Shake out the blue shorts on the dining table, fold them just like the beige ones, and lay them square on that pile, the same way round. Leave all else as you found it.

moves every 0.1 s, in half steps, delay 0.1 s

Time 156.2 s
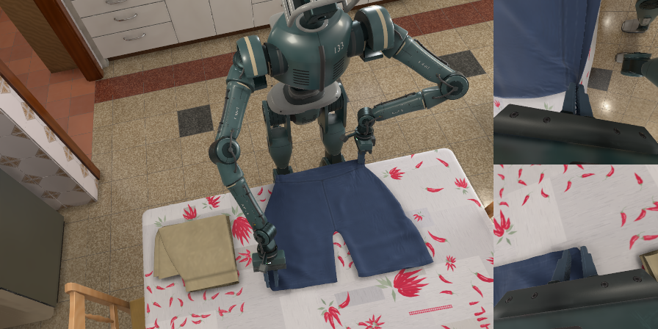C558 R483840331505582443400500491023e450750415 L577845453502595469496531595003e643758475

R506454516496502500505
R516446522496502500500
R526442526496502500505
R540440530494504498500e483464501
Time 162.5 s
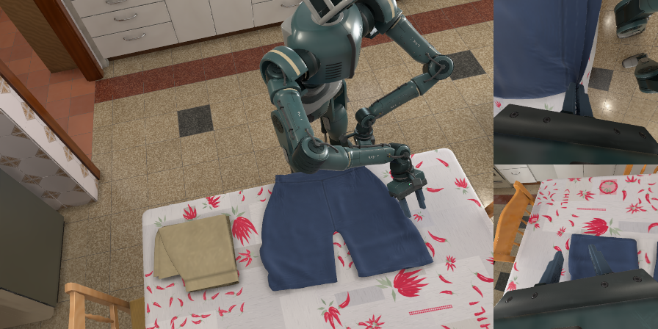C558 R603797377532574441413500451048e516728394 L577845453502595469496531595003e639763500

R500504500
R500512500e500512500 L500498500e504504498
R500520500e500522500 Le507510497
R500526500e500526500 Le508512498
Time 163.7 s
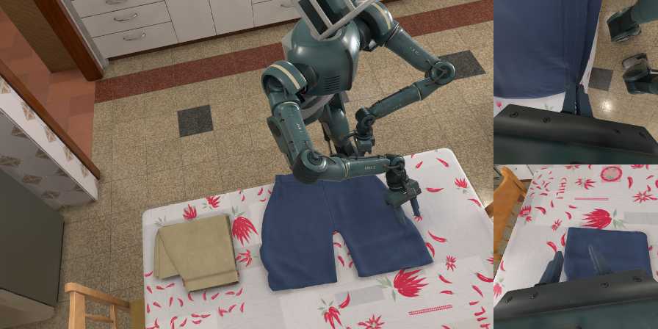C558 R603814377532574441413500451048e516745394 L576844453502595469496531595003e642770498

R500524500e500524500 L502502501e504512498
R500516500e500516500 Le502512501
R500510500e500510500 L500502500
hold
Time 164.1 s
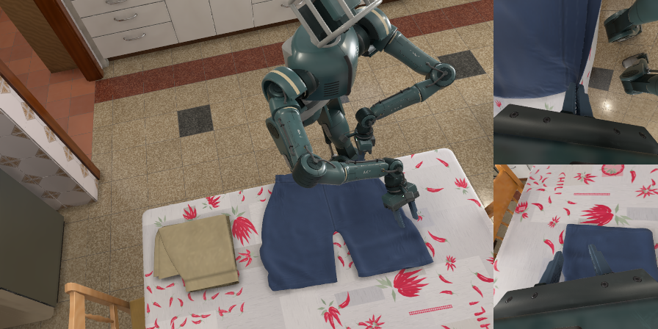C558 R603819377532574441413500451048e516750394 L577844453502595469496531595003e644773498

hold
hold
R512508489500502500500
R523516475500504500500
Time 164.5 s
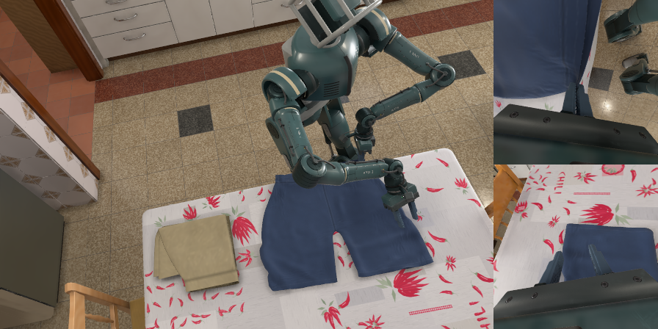C558 R603820377532574441412500452048e516750394 L577844453502595469496531595003e644773498

R532524466500506500500
R536526459500508500500
R538532456500510500500
R540538452500510500500
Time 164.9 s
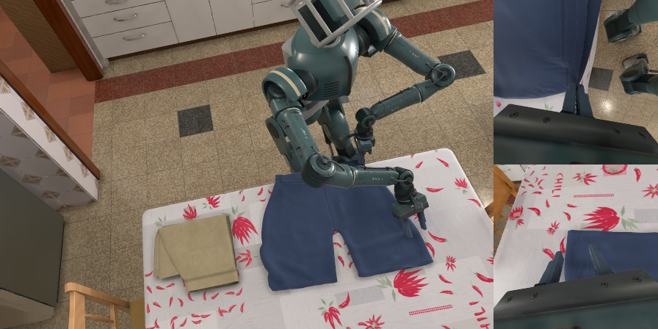C558 R610825368529575440410500457048e523754396 L577844453502595469496531595003e644773498

R538544453500512500500
R531546456498512499500
R524542463498508499500
R516540472
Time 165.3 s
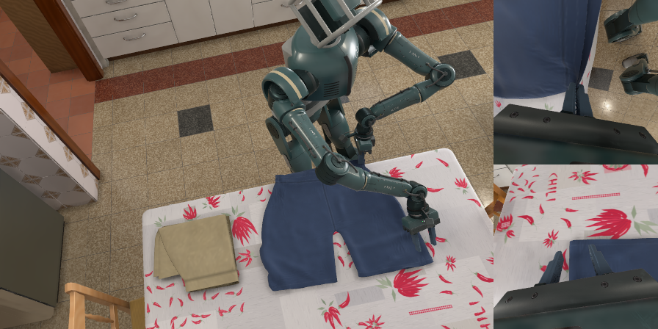C558 R618835359524574438406500465048e535763402 L577844453502595469496531595003e644773498

R510534480
R507530485
R505524489
R502518494
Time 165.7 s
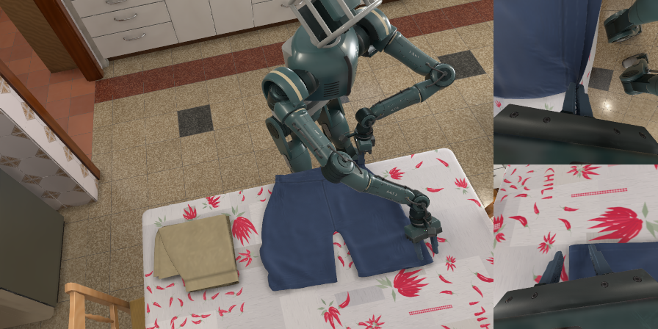C558 R620842354523574437406500465048e540769407 L577844453502595469496531595003e644773498

R500508496
hold
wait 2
R499502502
R500506500
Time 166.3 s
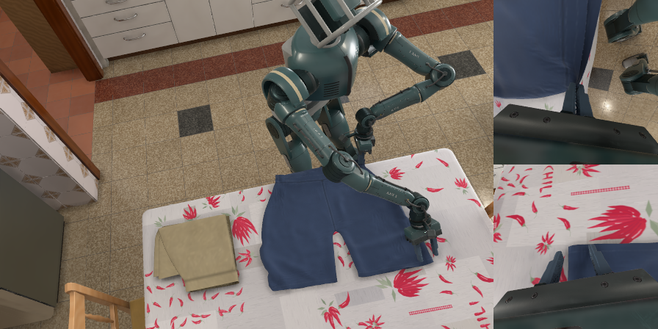C558 R620843354524574437406500465048e541771408 L577844453502595469496531595003e644773498

R500510500
R502510501
R500510500
R500508500
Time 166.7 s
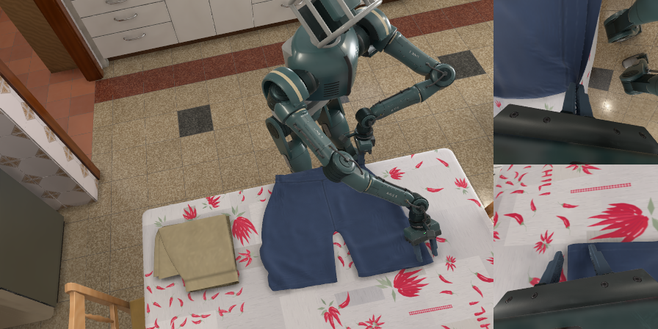C558 R620845354524574437406500465048e542772409 L577844453502595469496531595003e644773498

R500508500
R500508500
R500510500
R500500500 L500498500
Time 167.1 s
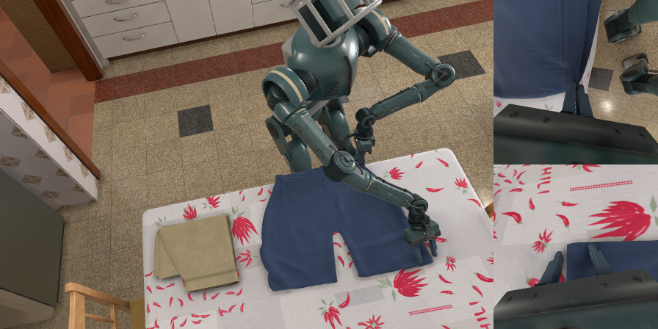C558 R620846354524574437406500465048e542773410 L577844453502595469496531595003e644773498

hold
hold
hold
hold
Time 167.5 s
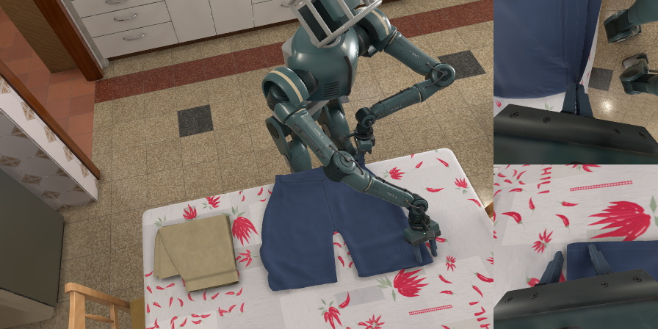C558 R620846354523574437406500465048e542773409 L577844453502595469496531595003e644773498

hold
hold
R500504500
hold
R500504500
R500506500500500500493
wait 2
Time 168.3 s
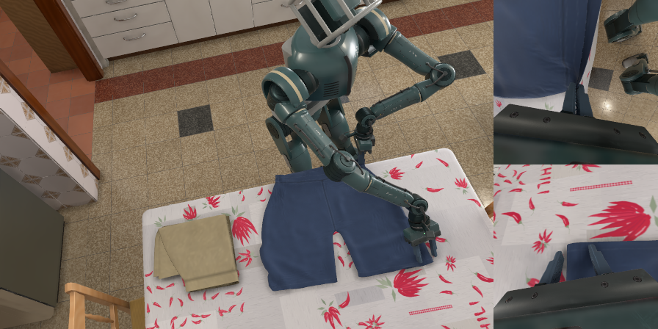C558 R620847354523574437406500465043e543774410 L577844453502595469496531595003e644773498

hold
R502506501502500501492
hold
hold
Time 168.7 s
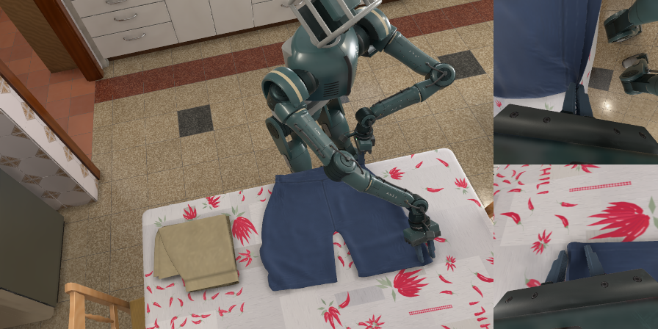C558 R620847353523574437406499465034e543774410 L577844453502595469496531595003e644773498

R501506503
R501506503501498498495
hold
hold
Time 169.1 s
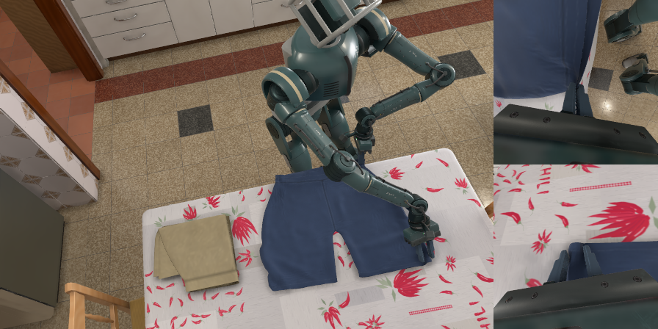C558 R620847354523574437406499465029e543774410 L577844453502595469496531595003e644773498

hold
R501506503503500499493
hold
hold
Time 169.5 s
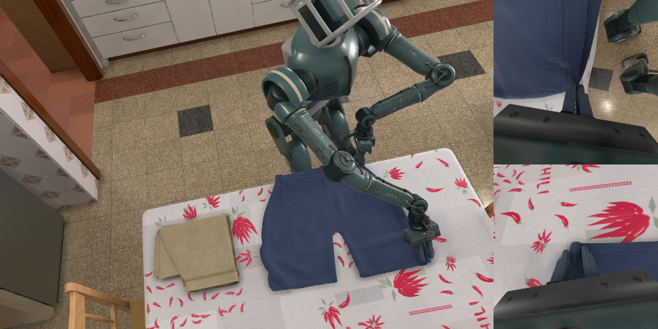C558 R620847354523574437406500465022e542774410 L577844453502595469496531595003e644773498

R503506502
R503508502500500500494
hold
R501506503
hold
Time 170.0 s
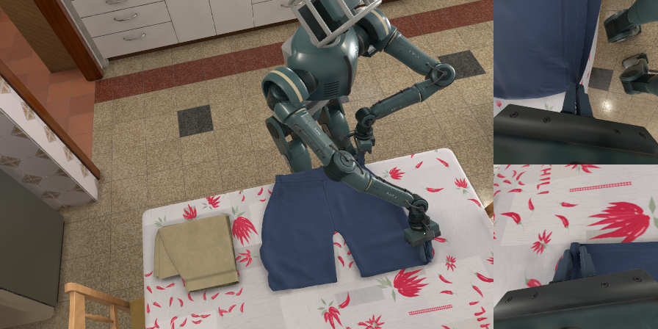C558 R620847353523574436406499465017e543774410 L577844453502595469496531595003e644773498

R502506504503500499494
hold
hold
hold
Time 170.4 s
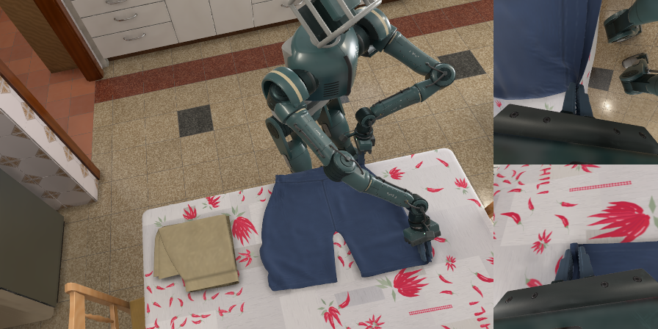C558 R620847354523574437406500466012e543774410 L577844453502595469496531595003e644773498

R501508503500498500495
hold
hold
R500506500
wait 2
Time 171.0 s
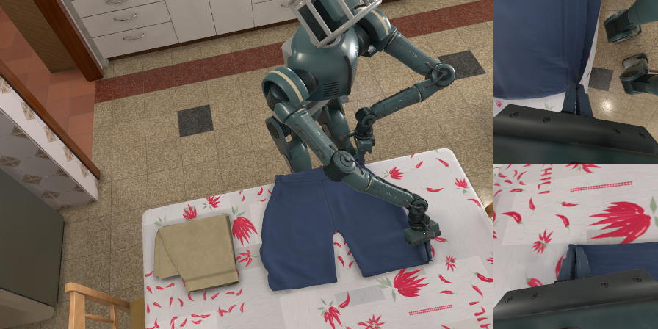C558 R620847354524574437406500465006e543774410 L577844453502595469496531595003e644773498

R499508502
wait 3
R499506502
hold
hold
R500508500
hold
R499506502
hold
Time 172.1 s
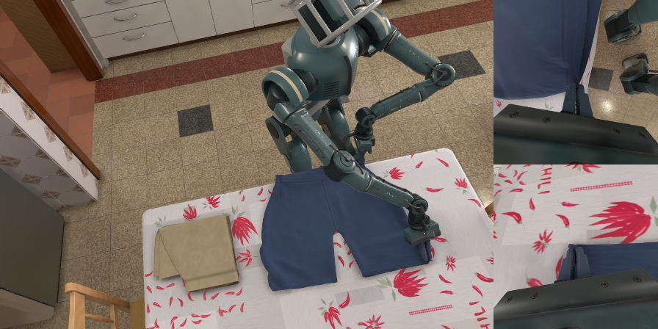C558 R620847354524574437406500465006e543774410 L577844453502595469496531595003e644773498

hold
hold
R500508500
hold
hold
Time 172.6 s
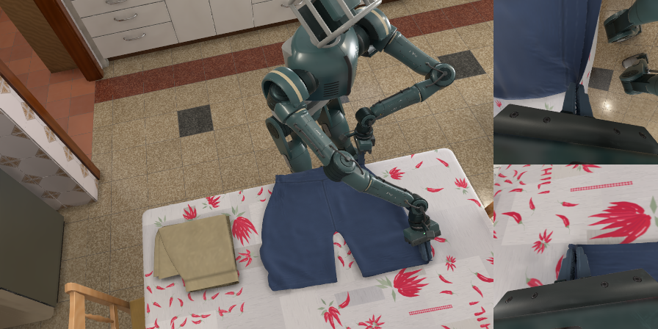C558 R620847354524574437406500465006e543774410 L577844453502595469496531595003e644773498

hold
R499506502
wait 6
R500508500
hold
